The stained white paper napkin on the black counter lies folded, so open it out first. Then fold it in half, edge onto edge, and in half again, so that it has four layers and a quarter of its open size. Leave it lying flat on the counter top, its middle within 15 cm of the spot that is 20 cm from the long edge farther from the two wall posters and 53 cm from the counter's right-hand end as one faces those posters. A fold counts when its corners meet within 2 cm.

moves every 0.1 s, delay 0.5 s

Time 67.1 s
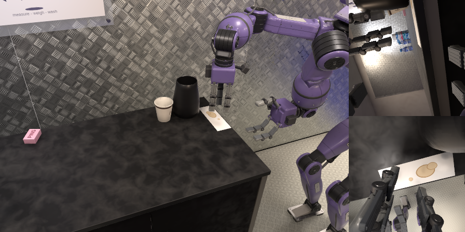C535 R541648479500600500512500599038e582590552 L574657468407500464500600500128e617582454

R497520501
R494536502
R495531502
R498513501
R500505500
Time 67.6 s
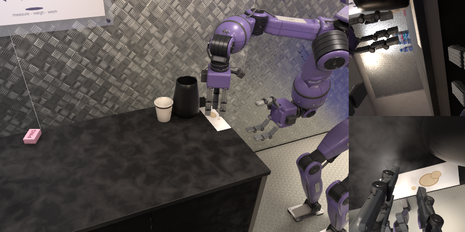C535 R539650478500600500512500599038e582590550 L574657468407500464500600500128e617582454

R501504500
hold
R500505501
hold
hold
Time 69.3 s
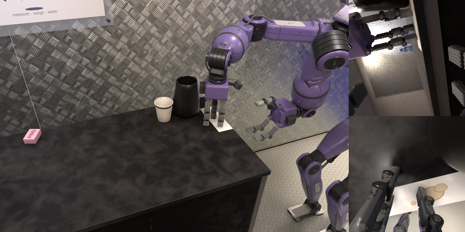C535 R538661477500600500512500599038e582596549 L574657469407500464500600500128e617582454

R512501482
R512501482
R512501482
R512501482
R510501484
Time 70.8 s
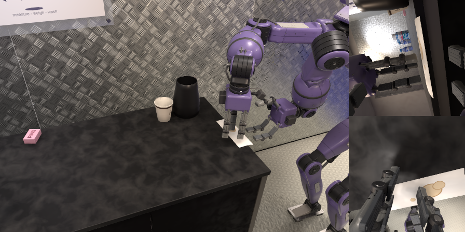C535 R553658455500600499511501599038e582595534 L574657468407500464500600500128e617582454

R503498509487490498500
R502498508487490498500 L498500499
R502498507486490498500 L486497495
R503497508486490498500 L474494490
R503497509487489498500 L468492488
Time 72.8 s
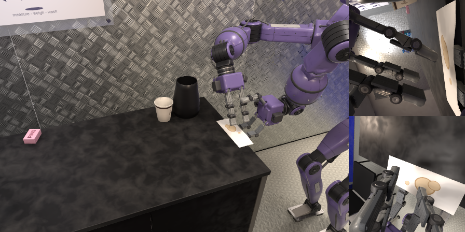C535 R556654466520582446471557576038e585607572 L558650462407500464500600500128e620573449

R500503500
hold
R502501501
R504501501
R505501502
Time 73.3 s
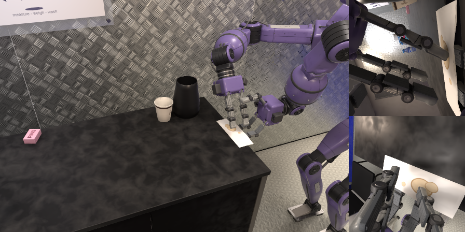C535 R557657466520582446471557576038e586609573 L558650462407500464500600500128e620573449

R506501502 L499499500
R505501501
R505501501
R505501501
R504500501
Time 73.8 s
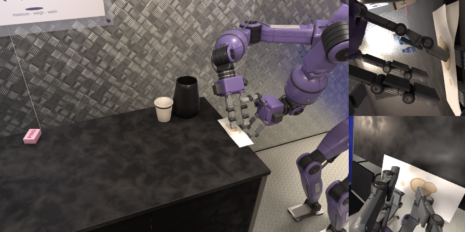C535 R557658467520582446470557577038e586609573 L558650462407500464500600500128e620574449

R502496501
R500492500
R493493497e498495495
R486496495e496496489
R489499496
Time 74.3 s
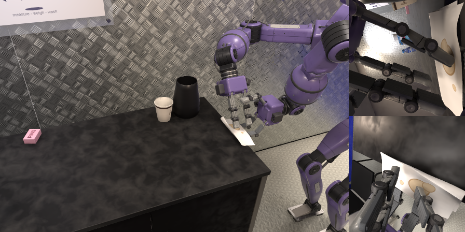C535 R560658467520582446470557577037e587609575 L558650462407500464500600500128e620573449

hold
hold
hold
hold
hold
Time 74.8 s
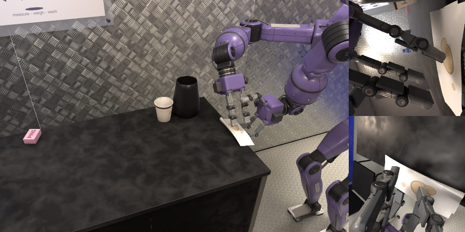C535 R557655466520582446471557576038e586607573 L558650462407500464500600500128e620573449

hold
hold
R498502500
R497505499
R498507499
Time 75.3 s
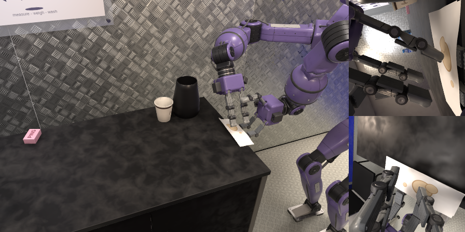C535 R557655466520582446471557576038e586607573 L558650462407500464500600500128e620573449

R500506499
R500503500
R501502500
R503502501
R505501501
R506501502
R506501502
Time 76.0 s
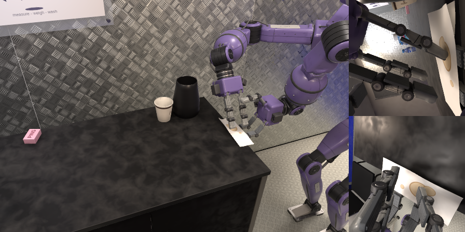C535 R556657466520582446471557576038e585609572 L558650462407500464500600500128e620574449

R506501502
R506501502
R506501502
R506500502
hold
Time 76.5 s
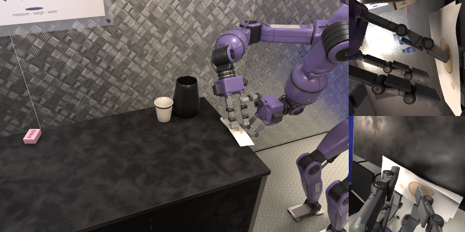C535 R557658467520582446470557577037e586609573 L558650462407500464500600500128e620573449

hold
R500501500
hold
hold
R500498500
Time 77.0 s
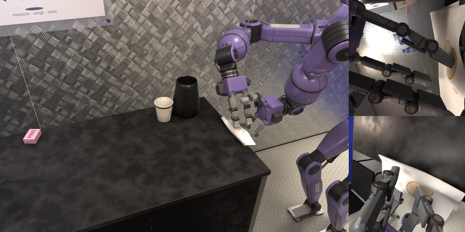C535 R560658468520582446471557577037e587608576 L558650462407500464500600500128e620573449

R500496500
R500491500
R500488500
R500491500
hold
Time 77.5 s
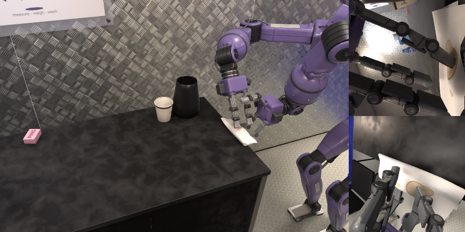C535 R561658468520582446471557576037e587608576 L558650462407500464500600500128e620573449

hold
R505504501
R509508503
R507508503
R502506501
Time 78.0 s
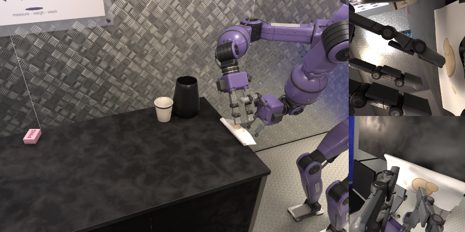C535 R561654468520582446471557577038e587607576 L558650462407500464500600500128e620573449

R500504500
R500504500
hold
hold
L502499501
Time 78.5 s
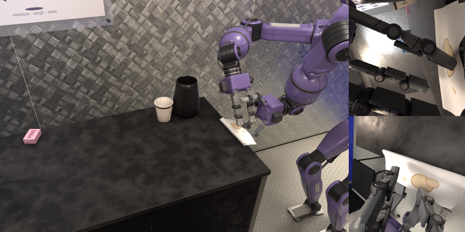C535 R563656469520582446471557576038e587608578 L558650462407500464500600500128e620573449

L504499502
L505499502
L505500502
L503500501
hold
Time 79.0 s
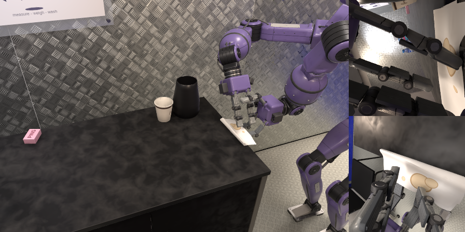C535 R563658469520582446471557576038e587608578 L558650462407500464500600500128e620574449

hold
hold
L498500499
L496500498
L495500498
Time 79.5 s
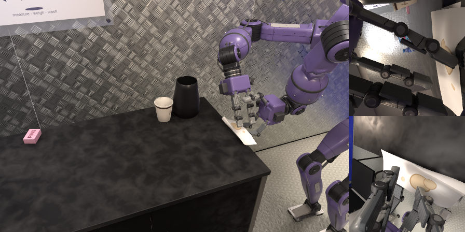C535 R563658469520582447471557577037e587608578 L560650463407500464500600500128e620574449

L495499498
hold
hold
R500499500 L499500500
R500496500
R497491498
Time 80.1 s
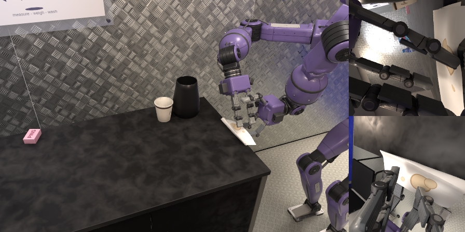C535 R563658469520582446471557577038e587608578 L558650463407500464500600500128e620574449

R492488497
R484491494e496496489
R480496492e495499485
R486499494e496499488
R495500498
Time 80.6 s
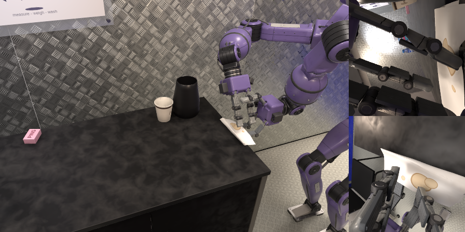C535 R563657469520582446471557577038e587608578 L558650462407500464500600500128e620573449

hold
hold
hold
R499507500 L500502500
R499513500 L500503500
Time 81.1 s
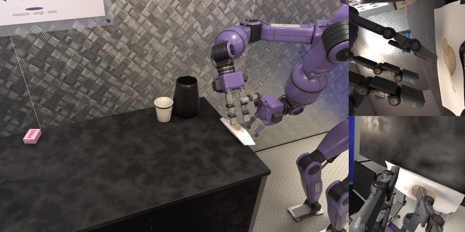C535 R556653466521582446471557576038e585607572 L558650462407500464500600500128e620573449

R499512499 L500505500
R499506500 L500504500
R500504500
R500504500 L500501500
hold
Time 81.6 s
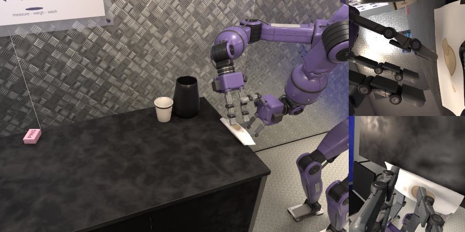C535 R556654466520582446471557576038e585607572 L558650462407500464500600500128e620573449

hold
R498501499
R496501498
R495501497 L502500501
R494501498 L505500501
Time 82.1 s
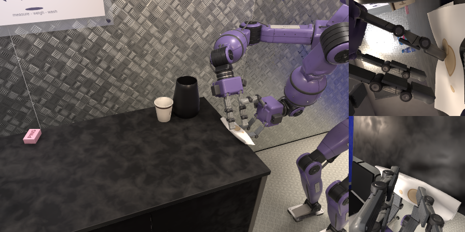C535 R556658466520582446471557576038e585609572 L558651462407500464500600500128e619575449

R494500498 L506500502
R495500498 L505500502
R497500498
hold
L500498500
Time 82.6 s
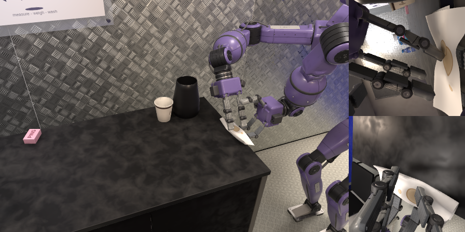C535 R554658465520582446471557577037e585609571 L558651462407500464500600500128e619575449

L500497500
L500496500
L500496500
hold
hold
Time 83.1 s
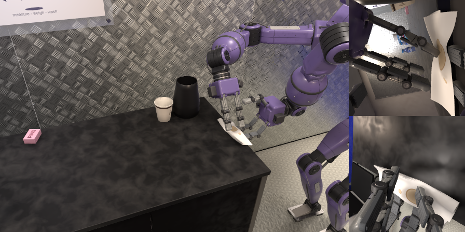C535 R552658464520582446471557576037e585610569 L560651463407500464500600500128e619575449

hold
R500499500
R500498500
R500497499
R500496500
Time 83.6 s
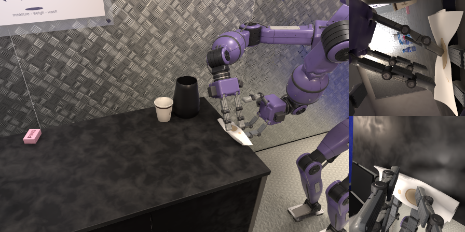C535 R552658464520582446471557577037e585610569 L560650463407500464500600500128e620574449

R503492501
R507490503
R516493506
R521498508
R516504506
R507506502
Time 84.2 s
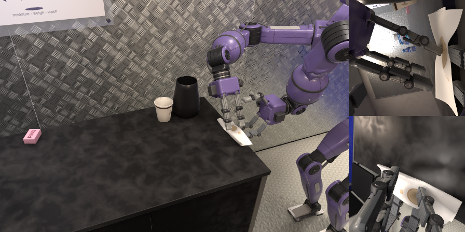C535 R552657464520582446471557577038e585609569 L560650463407500464500600500128e620574449

R502507500
R500505500
R500504500e500498500
R500503500
hold
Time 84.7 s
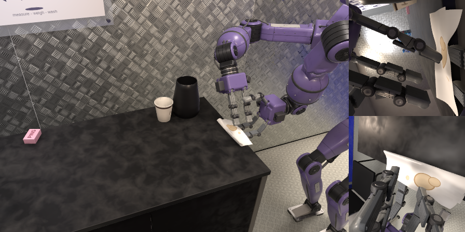C535 R560655467520582446470557577038e586608575 L560650463407500464500600500128e620574449

hold
hold
R500499500 L500496500
R500496500 L500493500
R500494500 L499492500
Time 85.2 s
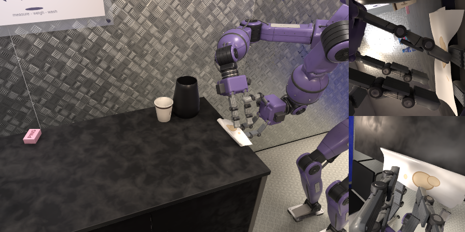C535 R560657467520582446471557576038e587608575 L560650463407500464500600500128e620574449

R500494500 L498493500
R500496499 L496494499
R500498499 L495496498
R500499500
hold
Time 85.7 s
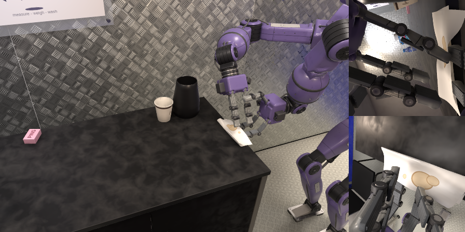C535 R560656467520582446471557577037e586607575 L560648463407500464500600500128e620572449

L500499500
hold
hold
hold
hold
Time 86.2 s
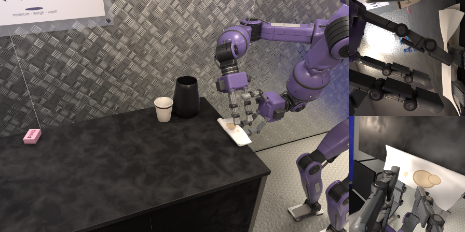C535 R560654467520582446470557576037e586607575 L559646463407500464500600500128e621570448

hold
R501497499
R500494498
R496494496
R492497495
R493501497
R497504498
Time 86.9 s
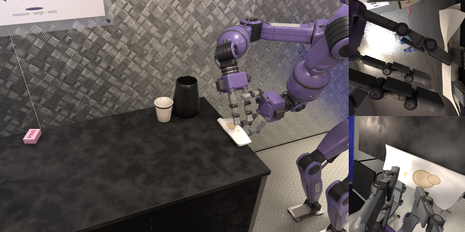C535 R560654467520582446471557577037e586607575 L559646463407500464500600500128e621570448

R499505500
R500505500 L500500500
hold
hold
L498499500
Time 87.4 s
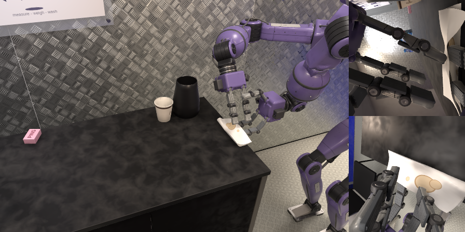C535 R558653466520582447471557577038e586606573 L559646463407500464500600500128e621570448

R501501500 L497499499e500503494
R502501500 L496499499e500504489
R503501501 L496499498e500505489
Le500503494
L499500499
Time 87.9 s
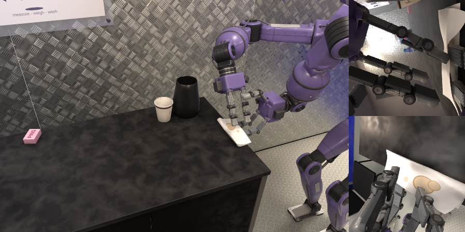C535 R558654466520582446471557577038e586607573 L558646462407500464500600500128e621570448

hold
hold
hold
hold
R500497500
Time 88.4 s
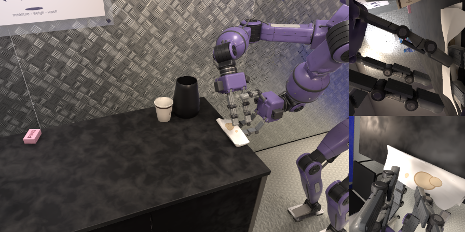C535 R558654466520582446470557576037e586607573 L557646462407500464500600500128e621572444

R500495499
R496495498
R493498497
R495502498
R498503499
R499504500
R499503500
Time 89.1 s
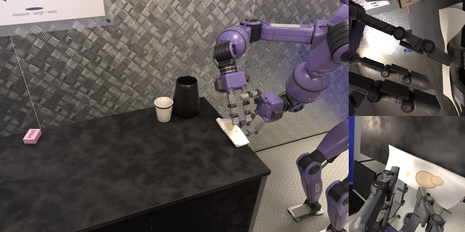C535 R558653466520582446471557577038e586607573 L557646462407500464500600500128e621572444

R499503500
hold
hold
hold
R501498500 L501496501
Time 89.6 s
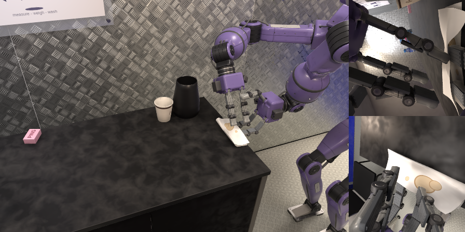C535 R556654465520582446471557576038e585608571 L557646462407500464500600500128e621572444

R502494500 L502493502
R502492500500500499500 L502490502501500499500e504491492
R501492500500500498500 L501490501501500498500e505492486
R499492499501500497500e498494495 L498490499502500497500e506491484
R498492498501500496500 L496491499502500497500e506491484
R498495498 L497494499502501498500
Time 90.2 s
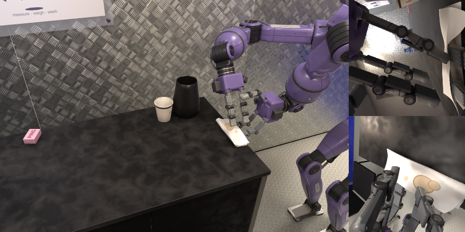C535 R556654465520582447471557577037e585608571 L557646462407500464500600499128e621572444

hold
hold
hold
hold
hold
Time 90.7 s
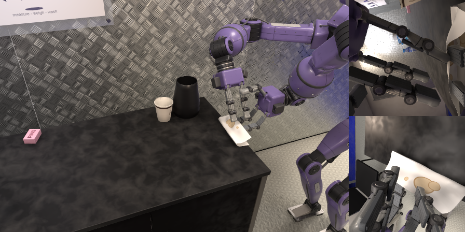C535 R556648465524582448473557577037e585605570 L556641462407504464504600501128e623568439

R498496498501500498500 L497494499501500498500e504497489
R495490497502500496500 L493489498502500496500e507498479
R493487496502500495500 L491486496503500495500e510496473
R492487496502500494500 L491485496503500494500e511496474
R491486496502500494500 L490484496503500494500e512491480
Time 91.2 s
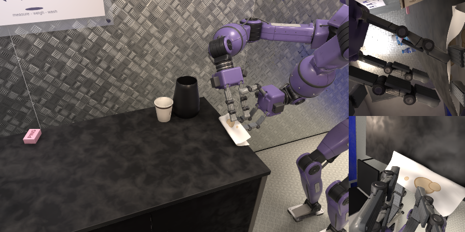C535 R556648465524582448474557577037e585605569 L556640462407505465505600502128e624567438

R490485496502500494500 L488484496503501494500
R489486495503500493500 L487485496503501494500
R489487495502500494500 L487486496503500494500
R493493496501500497500 L492492497
hold
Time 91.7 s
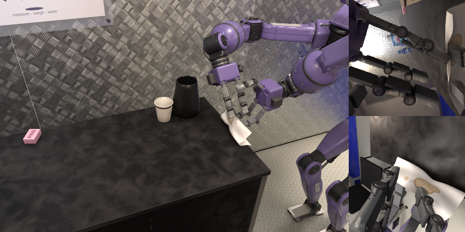C535 R553643464530581450478557579037e583603563 L553635460408513464513599504128e628565428

R500501500500500500500 L500499501
hold
hold
R501501499
hold
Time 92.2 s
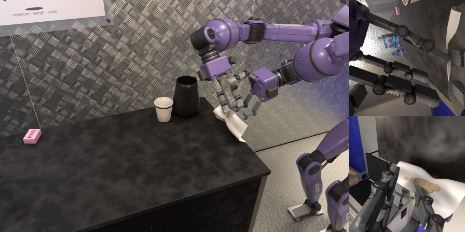C535 R548636462539579453484556581037e582600551 L547628458409524465523597508128e633559423

hold
hold
hold
R499501499 L499499499
R495501497 L494499497
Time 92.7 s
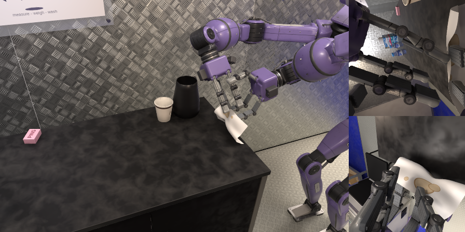C535 R548636462539580454484556582037e582600551 L547628458409524465522597508128e633559423

R489502495 L489500495
R487504494 L486503495
R486506494 L486505495
R487508494 L487507495
R488510494500500501500 L487508495500500501500
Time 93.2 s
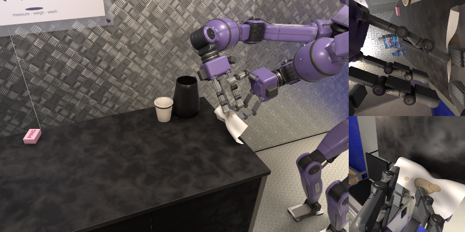C535 R547635462539580453484556581037e582600550 L547628458409524465522597508128e633559423

R488511495499500502500 L488510496499500502500
R489512495499500502500 L489511496
R490514496499500503500 L491512496500500503500
R491514496499500503500 L492512497499500504500
R493514497499501503500 L493513498499500503500
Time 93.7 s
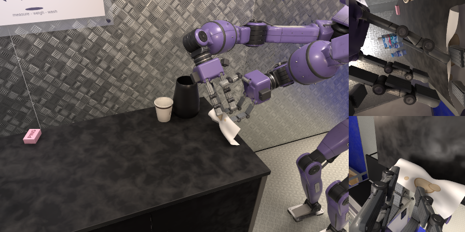C535 R541637460539579453484556581037e582600541 L540630455409524465522597509128e632562422

R494512498499501503500 L495511499499500502500
R497508499 L497506499500500502500
hold
hold
hold
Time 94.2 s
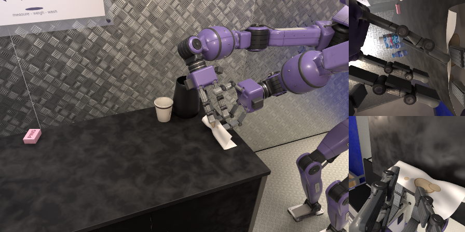C535 R535644457536580452481556580037e582602534 L534636453408520465518598507128e628569424

R500501500
hold
hold
R500497500
R500492502
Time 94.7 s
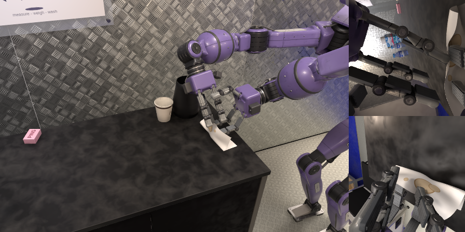C535 R533647457533581451480557580037e582603534 L533639453408517465516599506128e626572424

R499484509
R498479515
R498484511
hold
hold
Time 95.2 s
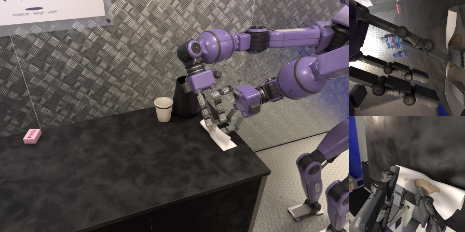C535 R533646457534581451480556580038e582603534 L533639453408517465516599506128e626572424

hold
hold
hold
R501495517499506501540e499497538
R502490534498513502540
